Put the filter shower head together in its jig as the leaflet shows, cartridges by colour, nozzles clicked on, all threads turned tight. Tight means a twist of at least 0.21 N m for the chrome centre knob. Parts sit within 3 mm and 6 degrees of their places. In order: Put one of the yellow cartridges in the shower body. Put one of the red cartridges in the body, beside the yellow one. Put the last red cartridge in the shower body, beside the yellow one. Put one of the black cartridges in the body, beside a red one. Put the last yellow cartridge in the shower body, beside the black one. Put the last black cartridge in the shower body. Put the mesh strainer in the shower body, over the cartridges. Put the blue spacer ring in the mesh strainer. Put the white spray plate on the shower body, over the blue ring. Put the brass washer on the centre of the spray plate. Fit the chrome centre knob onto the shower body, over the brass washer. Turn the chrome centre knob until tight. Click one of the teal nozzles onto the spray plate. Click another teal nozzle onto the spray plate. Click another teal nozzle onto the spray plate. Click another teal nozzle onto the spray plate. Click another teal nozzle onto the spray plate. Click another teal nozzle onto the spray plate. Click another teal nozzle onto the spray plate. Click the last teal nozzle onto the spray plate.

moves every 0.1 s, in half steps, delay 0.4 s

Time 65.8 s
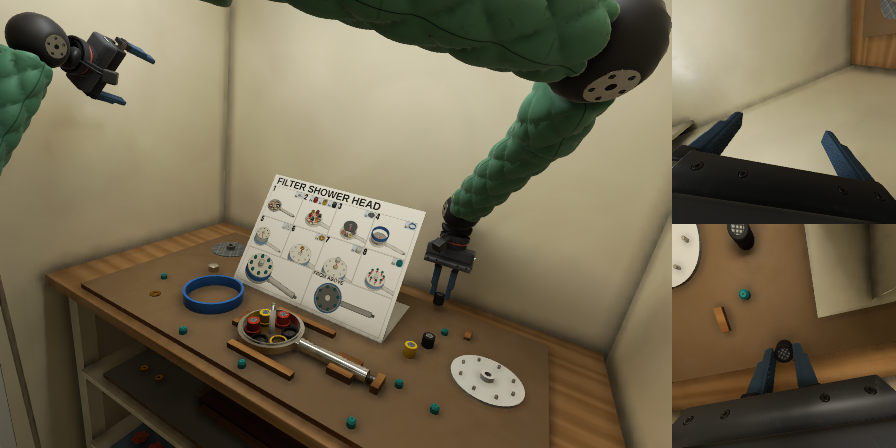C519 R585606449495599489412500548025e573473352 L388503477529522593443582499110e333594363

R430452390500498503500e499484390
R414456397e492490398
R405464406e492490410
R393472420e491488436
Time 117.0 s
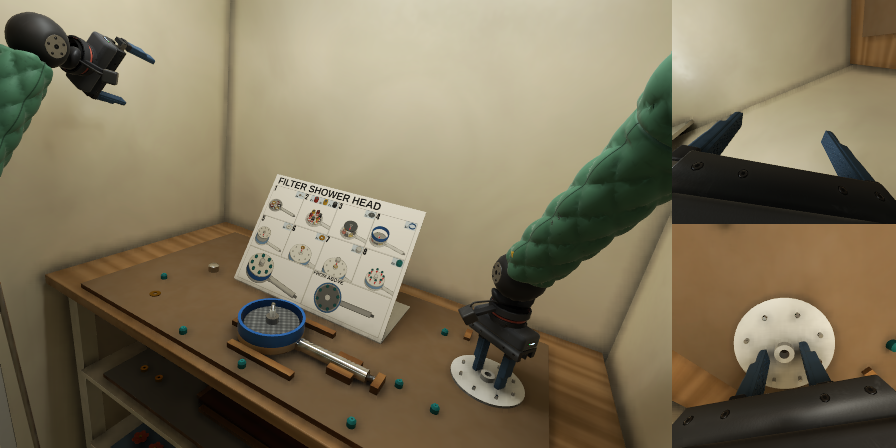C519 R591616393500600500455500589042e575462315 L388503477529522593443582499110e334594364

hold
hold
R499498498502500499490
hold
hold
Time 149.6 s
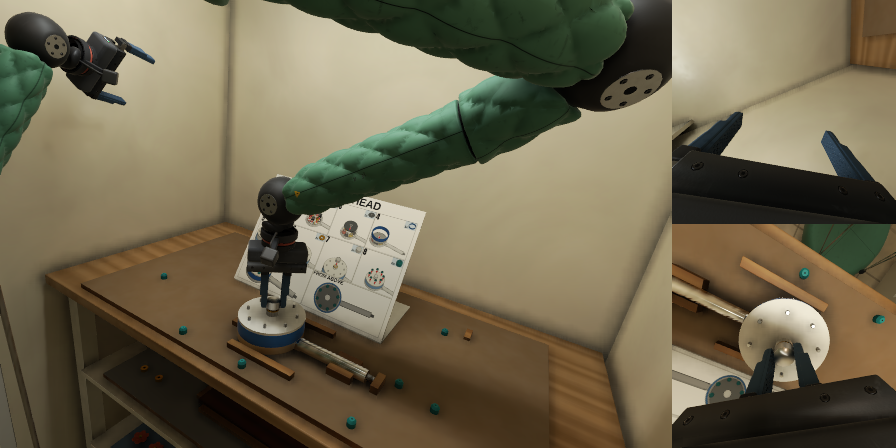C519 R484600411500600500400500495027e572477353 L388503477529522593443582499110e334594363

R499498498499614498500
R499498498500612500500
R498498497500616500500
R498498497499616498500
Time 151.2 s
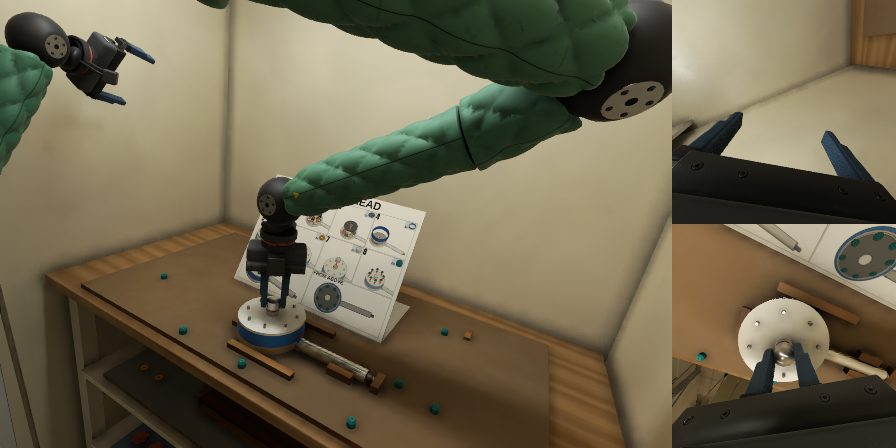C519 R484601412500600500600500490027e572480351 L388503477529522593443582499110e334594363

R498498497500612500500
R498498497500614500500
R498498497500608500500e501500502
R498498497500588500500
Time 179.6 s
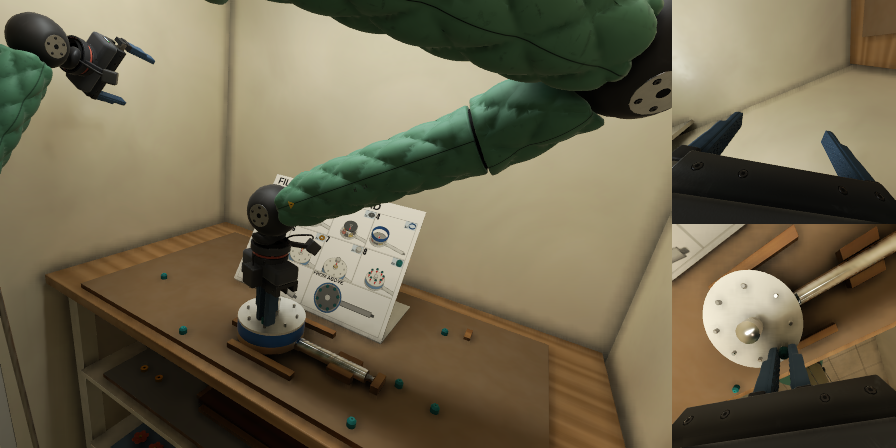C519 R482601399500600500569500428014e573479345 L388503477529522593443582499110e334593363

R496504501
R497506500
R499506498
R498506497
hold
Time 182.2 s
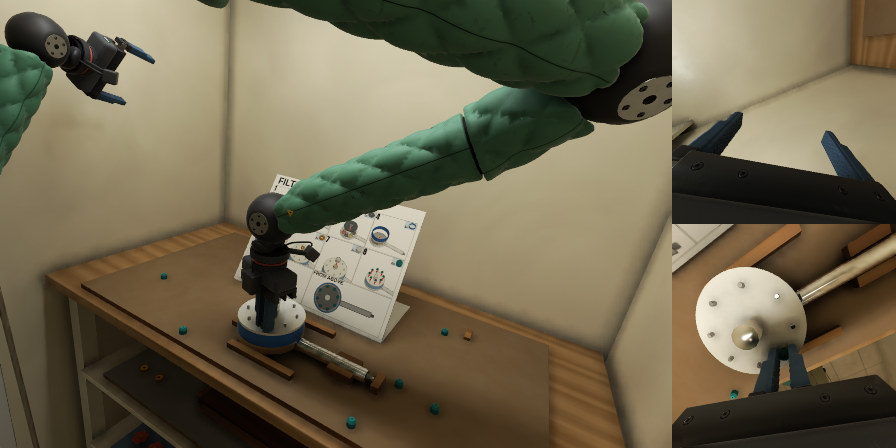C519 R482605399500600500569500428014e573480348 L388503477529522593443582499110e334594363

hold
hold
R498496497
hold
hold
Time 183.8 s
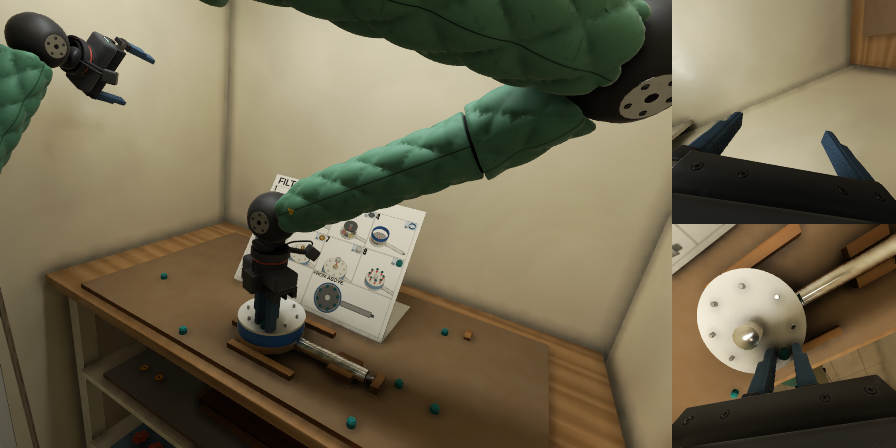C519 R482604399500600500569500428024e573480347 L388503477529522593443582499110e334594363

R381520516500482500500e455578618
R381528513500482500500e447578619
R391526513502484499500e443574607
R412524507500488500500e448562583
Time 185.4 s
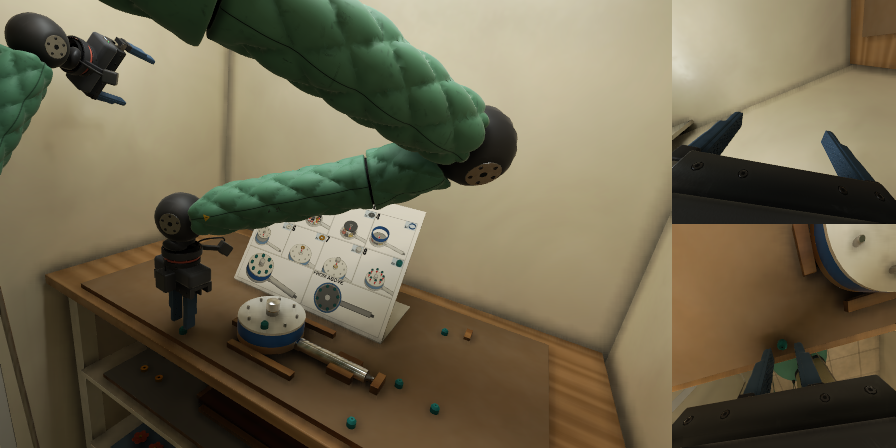C519 R441612405500600500583500444030e554508385 L388503477529522593443582499110e334594363

R499510498
R498504497
hold
hold
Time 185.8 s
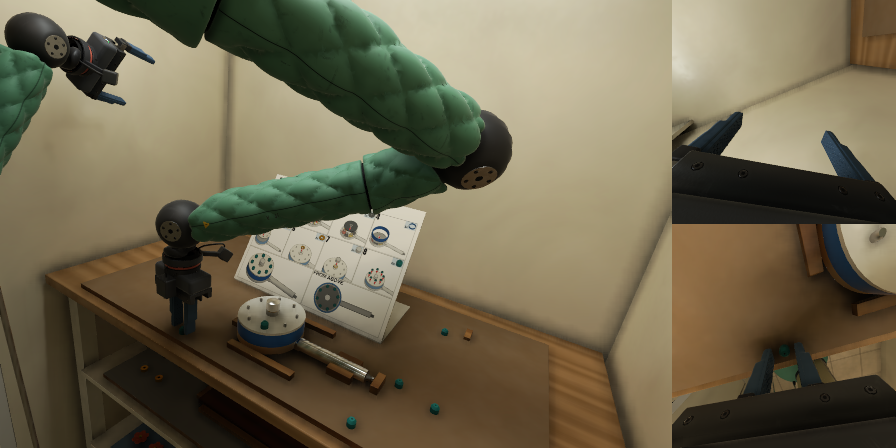C519 R441616406500600500583500444030e553510386 L388503477529522593443582499110e334594363

R499496498500500500470
hold
R499498498
hold
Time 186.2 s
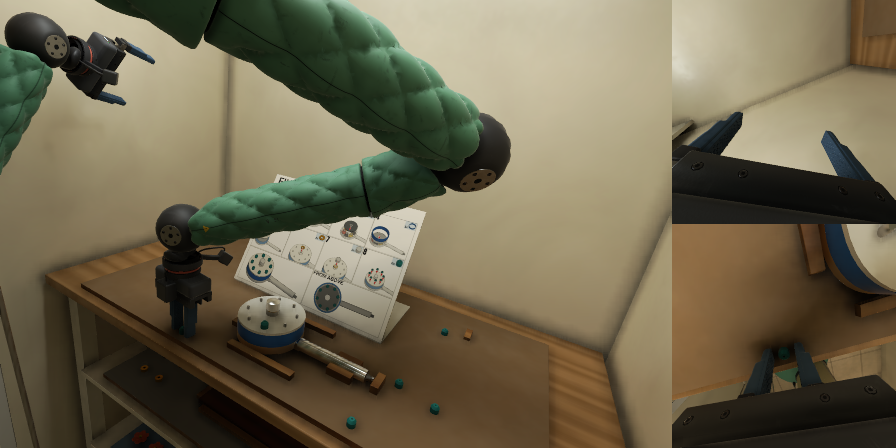C519 R441617406500600500583500444030e553510386 L388503477529522593443582499110e334594363

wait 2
R504482499
R517466502
R550452512e536444465
R581446521e552422443
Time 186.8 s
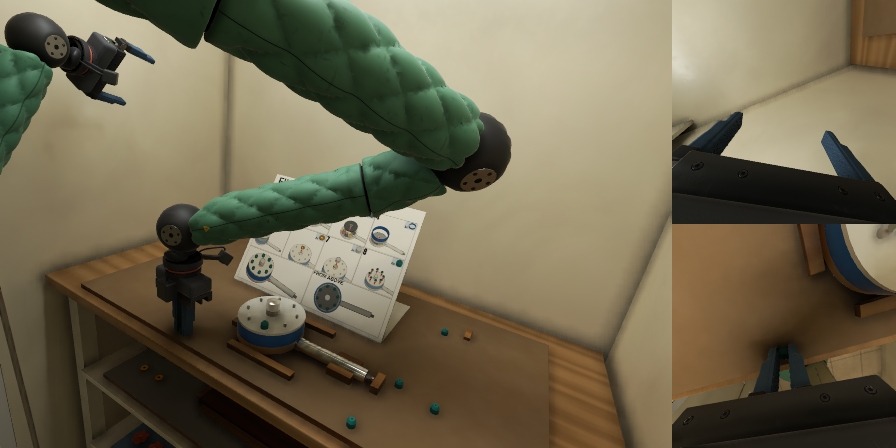C519 R441617406500600500583500444014e553510386 L388503477529522593443582499110e334594363

R595442522e554418426
R596446520e549426419
R583456519e537436434
R562472515
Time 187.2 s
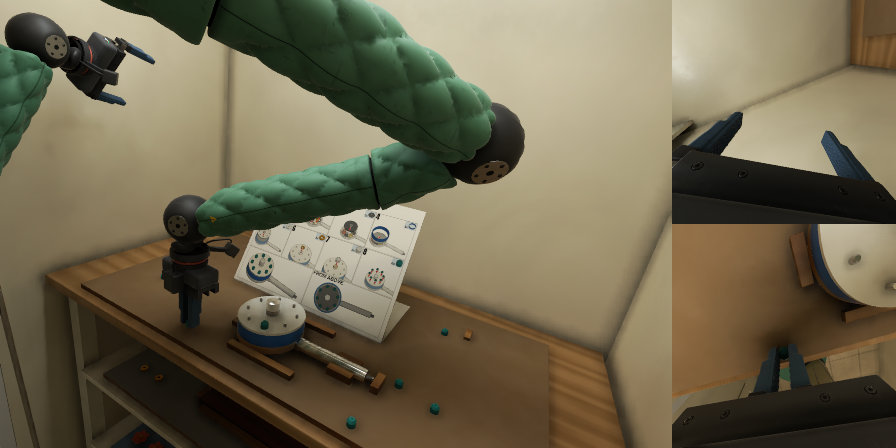C519 R449610408500600500583500444014e560500378 L388503477529522593443582499110e334594363

R536492510
R515508503
R502510499
hold
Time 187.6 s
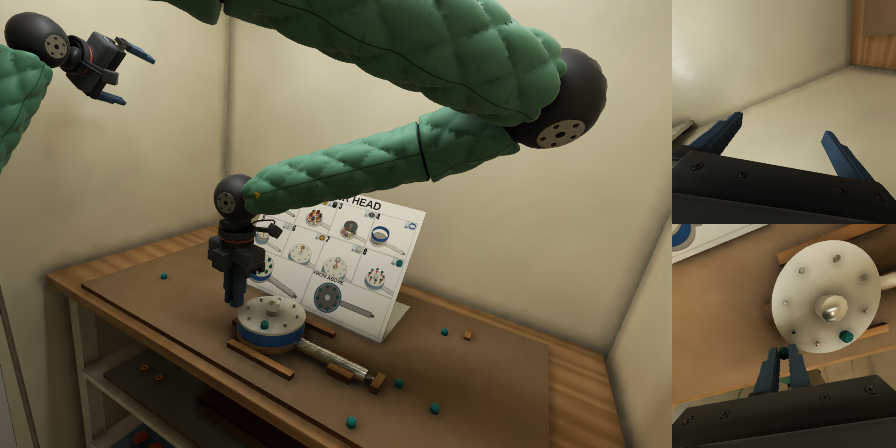C519 R467600412499600500583500444014e568486364 L388503476529522593443582499110e334594363

hold
hold
hold
hold
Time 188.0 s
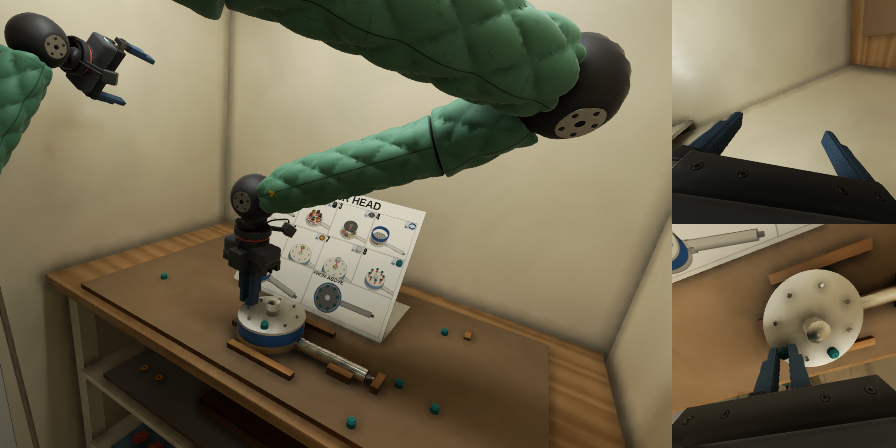C519 R471601414500600500583500444014e569486363 L388503477529522593443582499110e334594363

hold
hold
R497500500
R497502500
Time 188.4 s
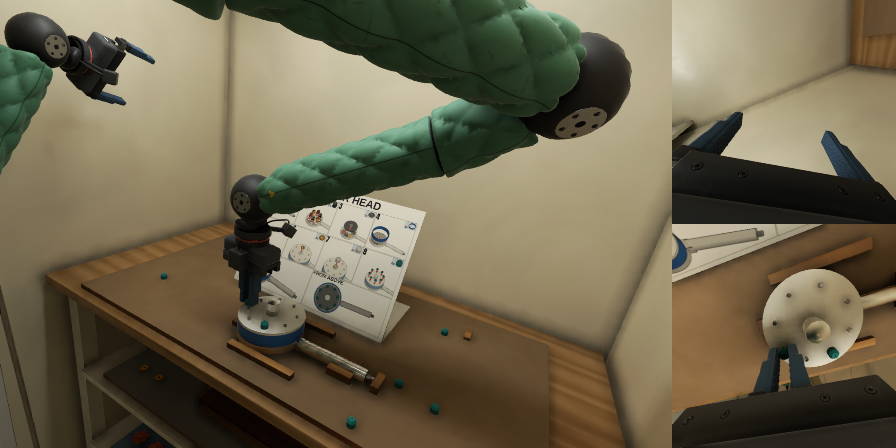C519 R471601413500600500583500444014e569486362 L388503477529522593443582499110e334594363

R499504498
R499504498
R499506498
R499506498
hold
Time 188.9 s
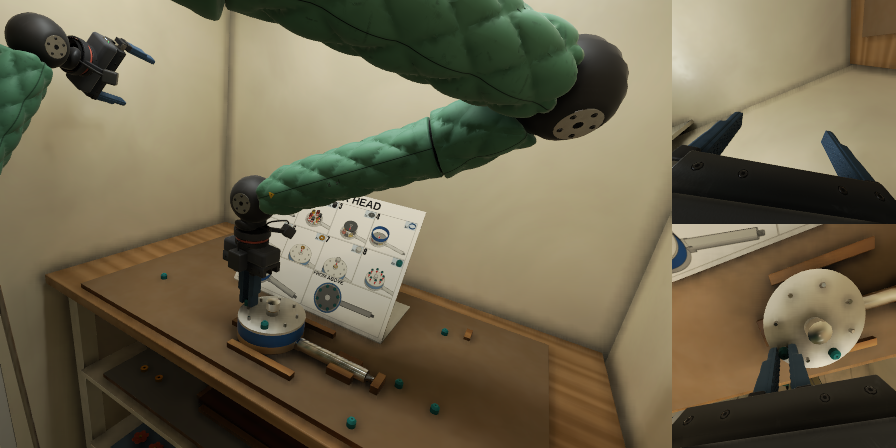C519 R471602414500600500583500444014e568487363 L388503477529522593443582499110e334594363

R499504498
hold
hold
R499506498
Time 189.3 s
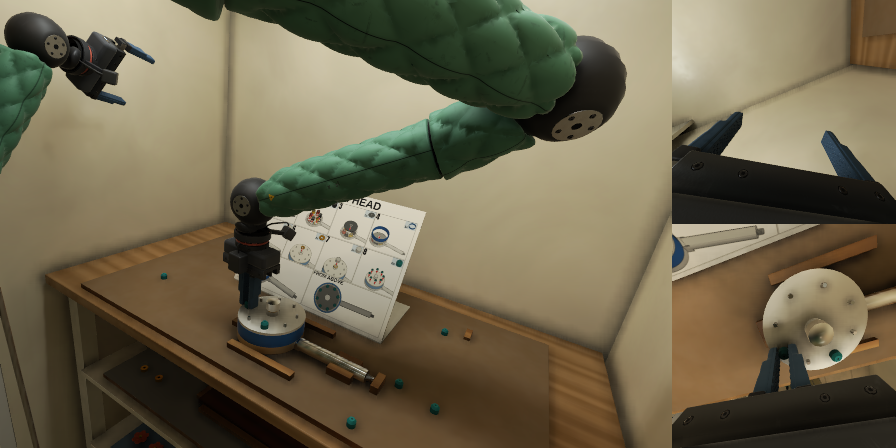C519 R471603414500600500583500444014e568487363 L388503477529522593443582499110e334594363

R499512498
R499516498
R499518498
R499522498
R499526498
R499530498
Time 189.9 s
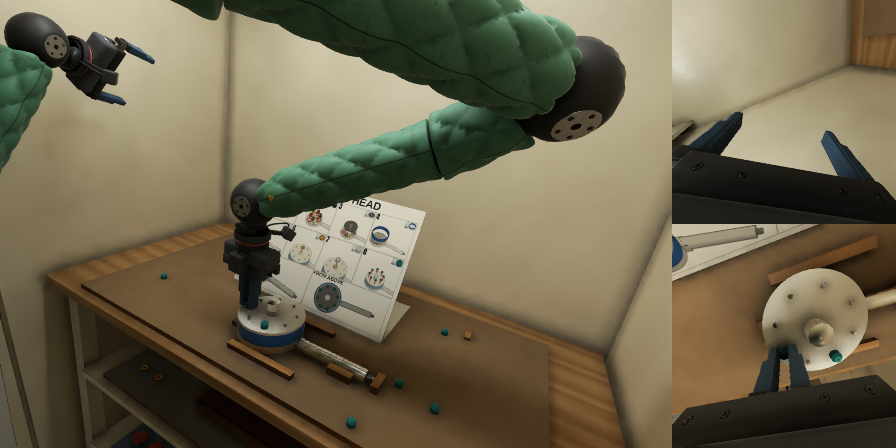C519 R471604414500600499583500444014e568487364 L388503477529522593443582499110e334594363

R499498498 L499498498
hold
hold
hold
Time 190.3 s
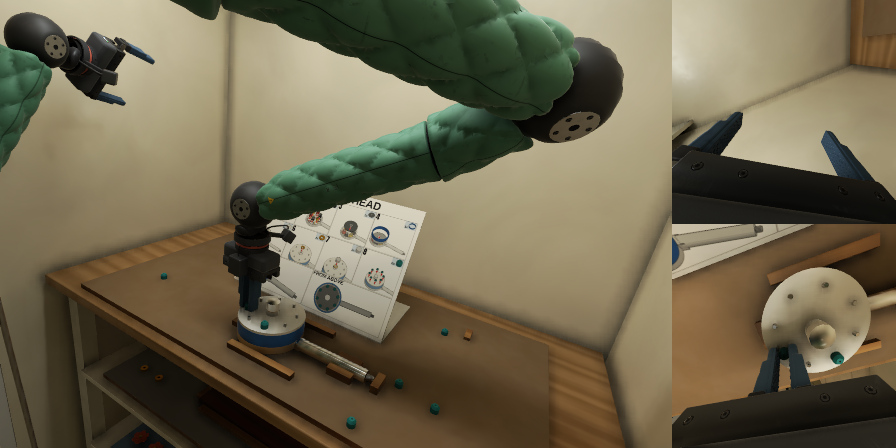C519 R471605414500600499583500444014e568488364 L388503477529522593443582499110e334594363

hold
hold
R496492498
R496490498
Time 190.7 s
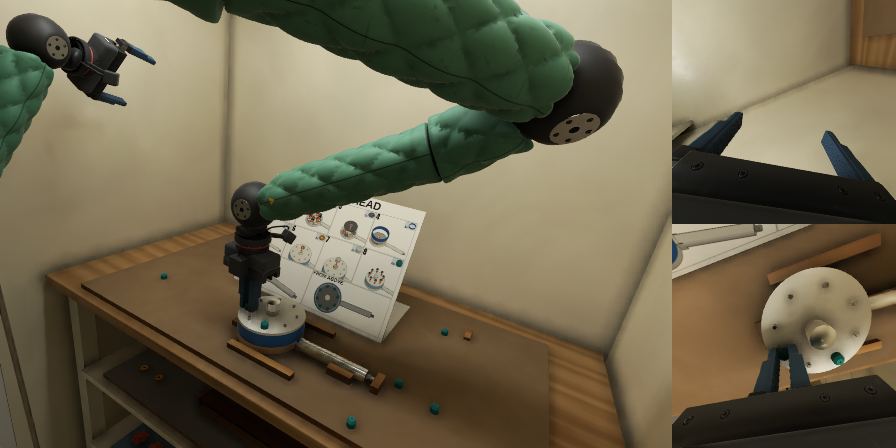C519 R471605414500600499583500444014e568488364 L388503477529522593443582499110e334594363

hold
R499492498502500499500
hold
hold
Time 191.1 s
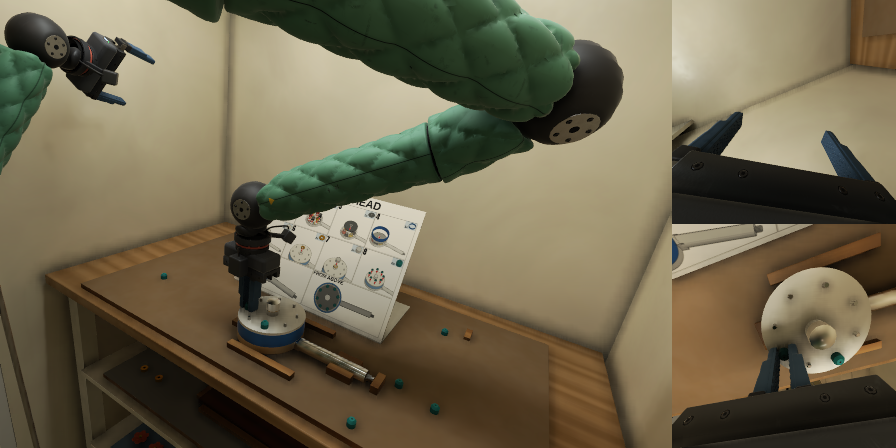C519 R471605414500600499583500444014e568488364 L388503477529522593443582499110e334594363

R498496497
R499496498500500500500
R499496498
hold
hold
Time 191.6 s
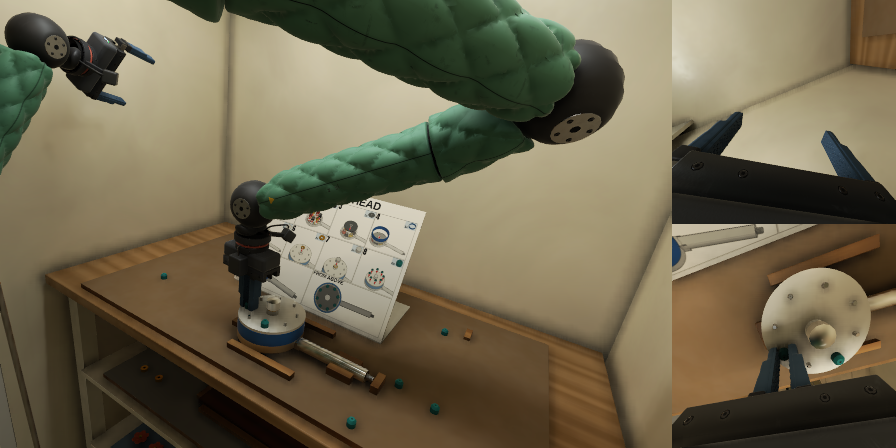C519 R471604414500600500583500444014e568488363 L388503477529522593443582499110e334594363

R499496498500500500510
hold
hold
R498496497
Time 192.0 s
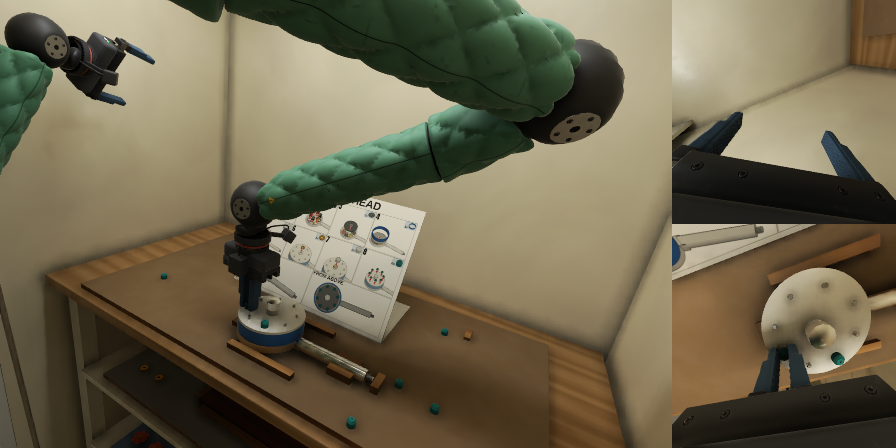C519 R471604414500600500583500444014e568488363 L388503477529522593443582499110e334594363

hold
R496486498
R493468500502500499505
R469464516
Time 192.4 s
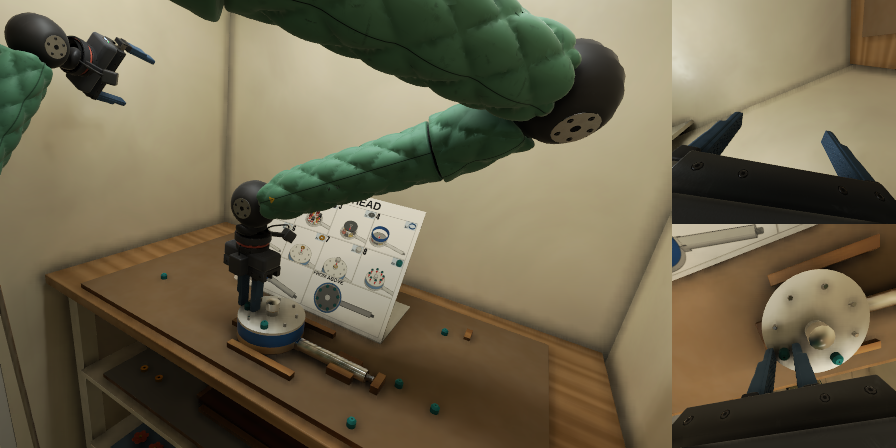C519 R471604414500600500583500444024e568488363 L388503477529522593443582499110e334594363

R435476540
R404492562
R391508571e437554624
R386516575e426554627
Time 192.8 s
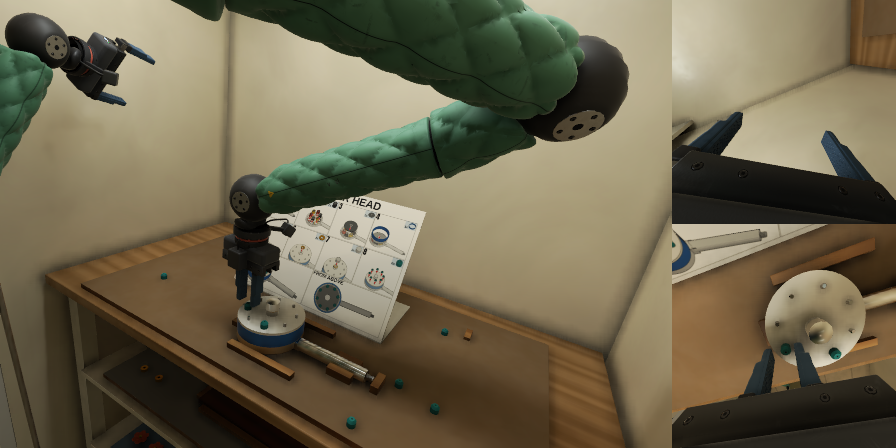C519 R469600415500600500583500444029e568487364 L388503477529522593443582499110e334594363

R388516574e421552617
R386516572e415552609
R387516569e411546604
R393516567
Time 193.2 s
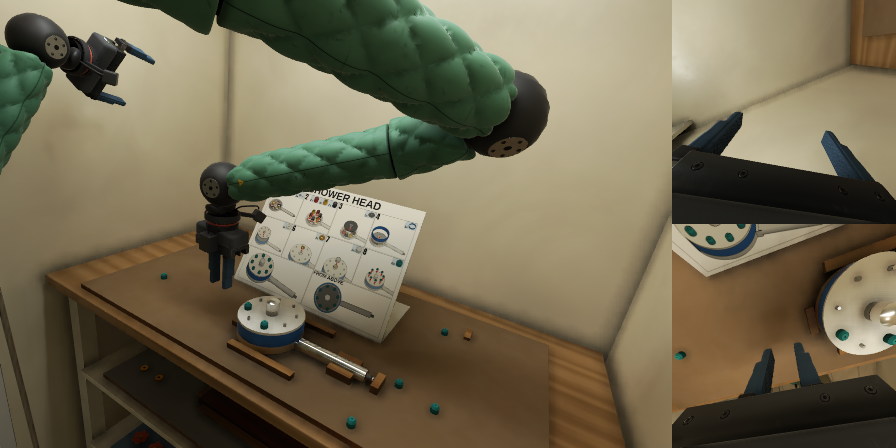C519 R448601430500600500583500444029e556498388 L388504477529522593443582498110e334594363

R397516567
R416516555
R430520544e433526551
R455520527
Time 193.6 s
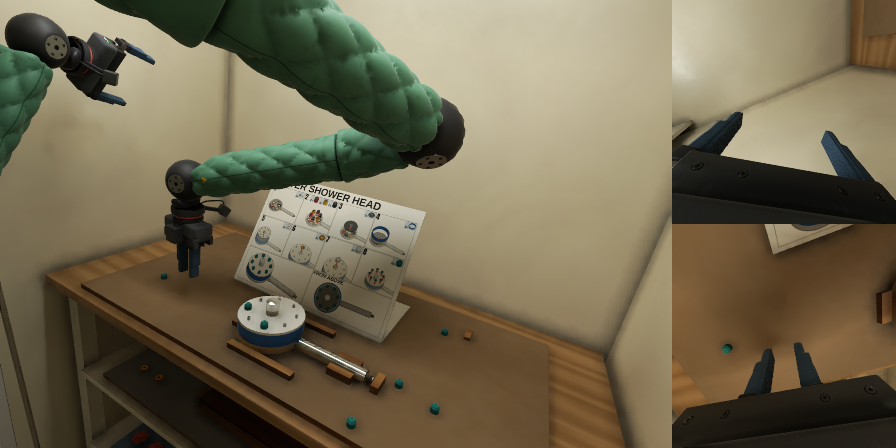C519 R424605445500600500583500444029e537508410 L388503477529522593443582499110e334594363

R480518510
R494514499
hold
hold
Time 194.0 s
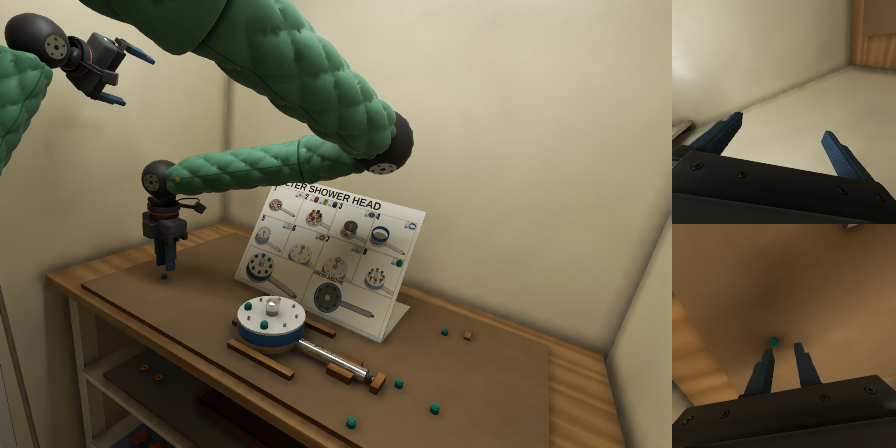C519 R410610455500600500583500444029e523514421 L388503477529522593443582499110e334594363

hold
hold
hold
R498504504
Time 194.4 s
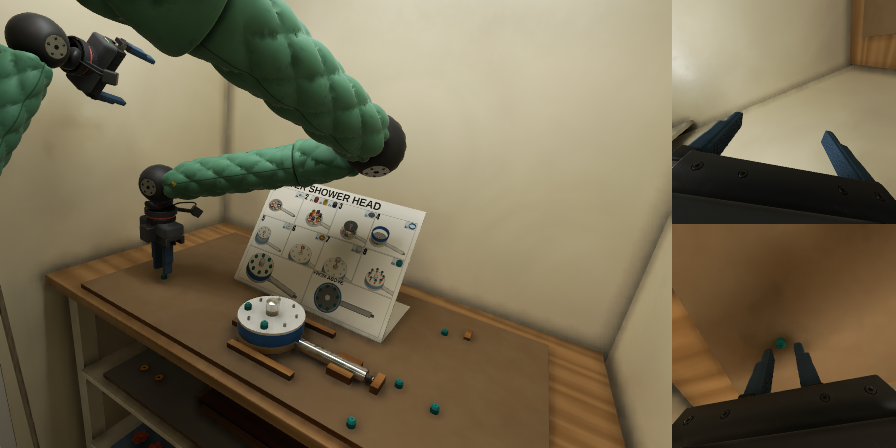C519 R409612455500600500583500444029e523515421 L388503477529522593443582499110e334594363

R498510507
R499516506
R500518503
R497518500
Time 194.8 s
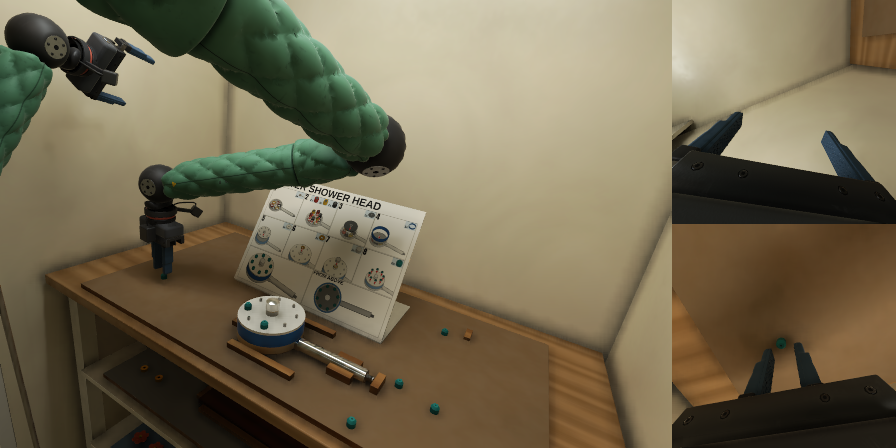C519 R409612456500600500583500444029e522516421 L388503477529522593443582499110e334594363

R498512497
hold
hold
R497498500500500500471
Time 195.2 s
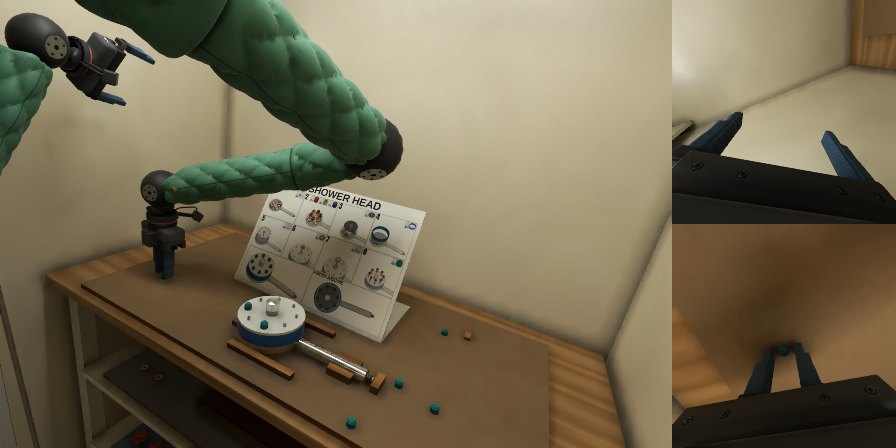C519 R409616457500600500583500444029e521518421 L388503477529522593443582499110e334594363

hold
hold
hold
hold
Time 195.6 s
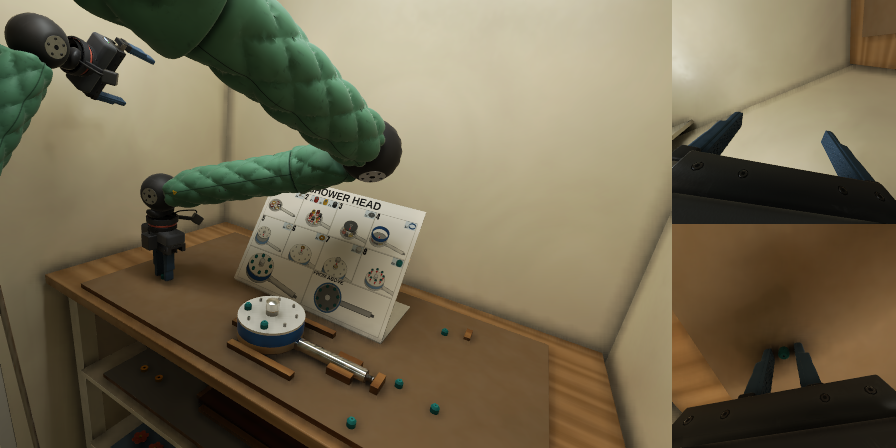C519 R409617457500600500583500444029e521518421 L388503477529522593443582499110e334594363

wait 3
R507484492
R519470485
R552466470e549470472
R585470453e572462449
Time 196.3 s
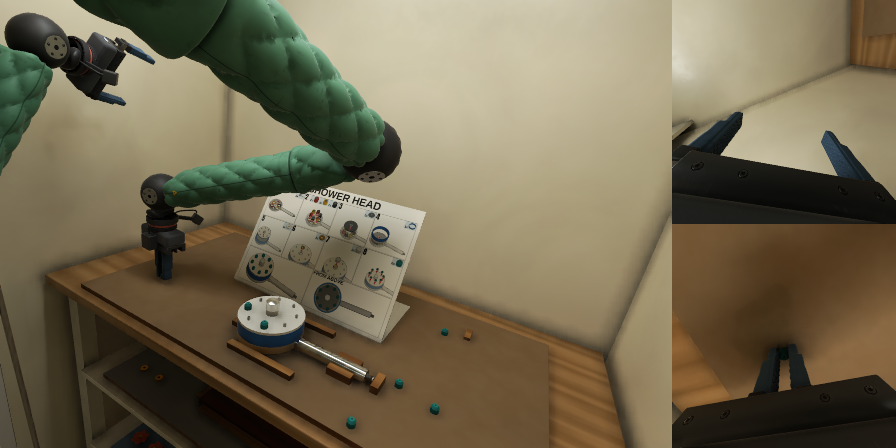C519 R409617457500600500583500444014e521518421 L388503477529522593443582499110e334594363

R606470441e589456429
R614468438e592452416
R615468437e590450408
R615468437e584448403
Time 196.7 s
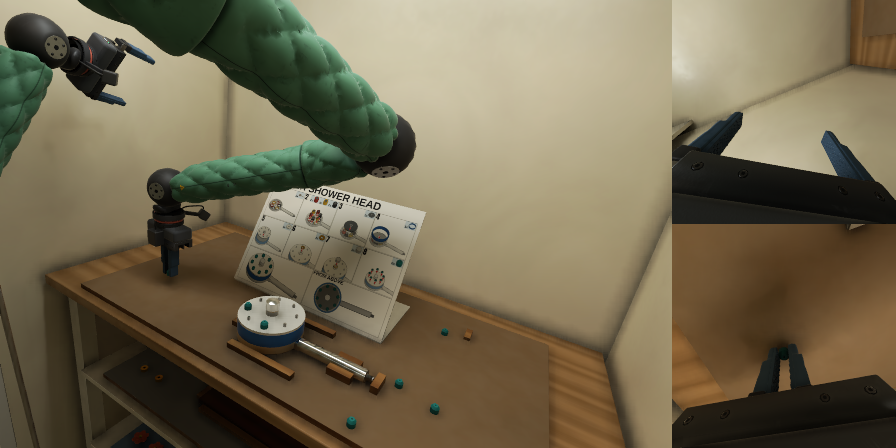C519 R419612452500600500583500444014e531512414 L388503477529522593443582499110e334594363

R615468437e582444394
R614470438e574440393
R608470440
R599474444
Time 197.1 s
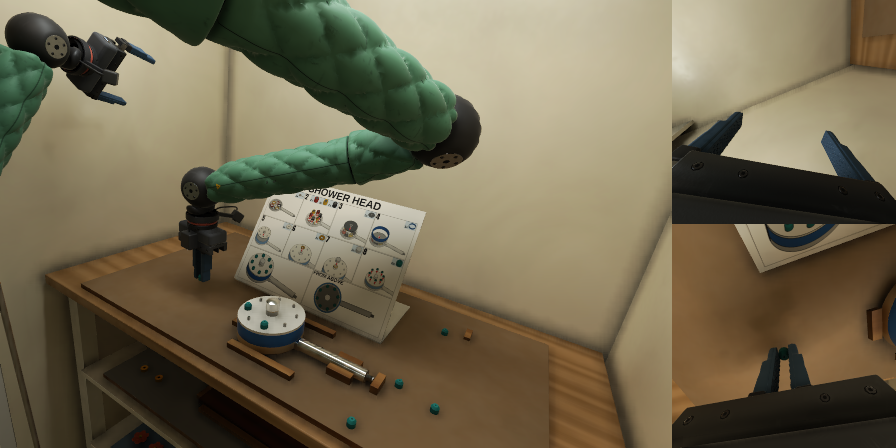C519 R444605439500600501583500444014e551502395 L388503477529522593443582499110e334594363

R579482455
R562492465
R534504479
R513514490
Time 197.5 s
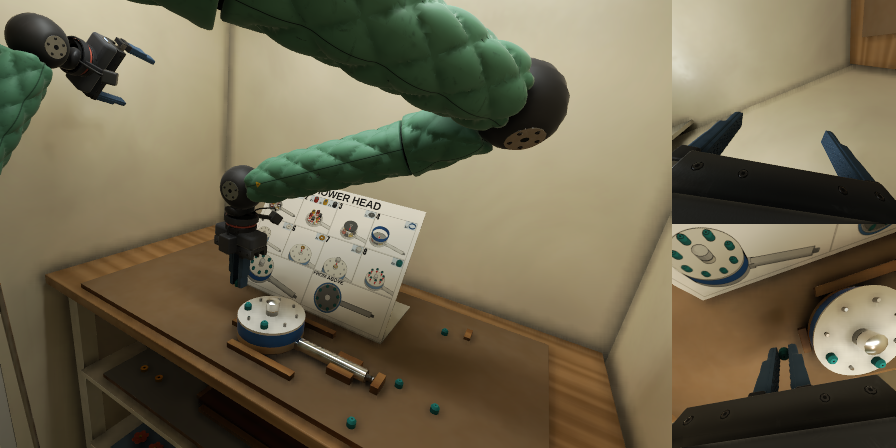C519 R467600427500600500583500444014e565489372 L388503477529522593443582499110e334594363

hold
R499502498
hold
hold
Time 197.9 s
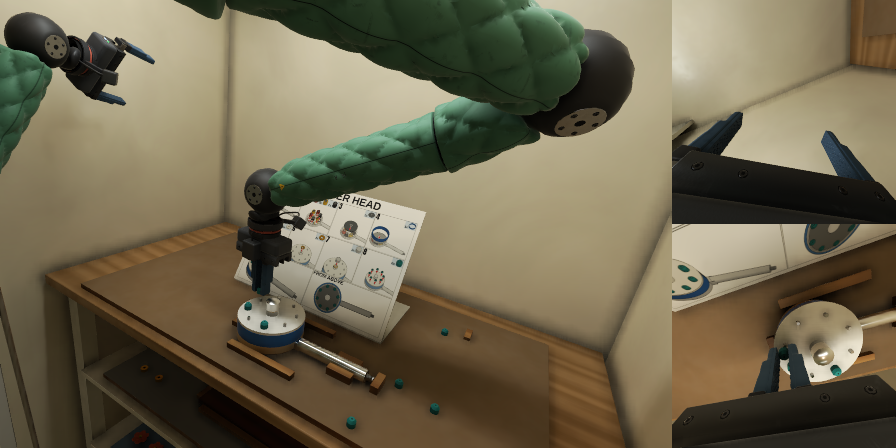C519 R476601422500600500583500444014e569486363 L388503477529522593443582499110e334594363

hold
hold
hold
hold
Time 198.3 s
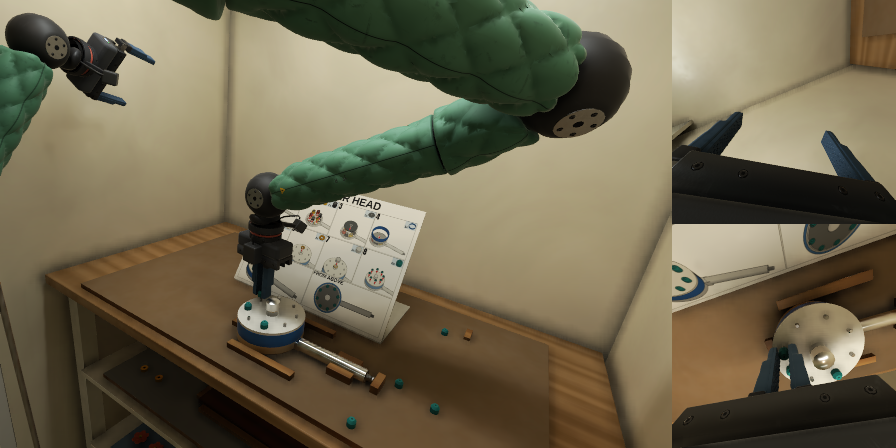C519 R476601422500600500583500444014e569486362 L388503477529522593443582499110e334594363

hold
R497496500
hold
R497498500
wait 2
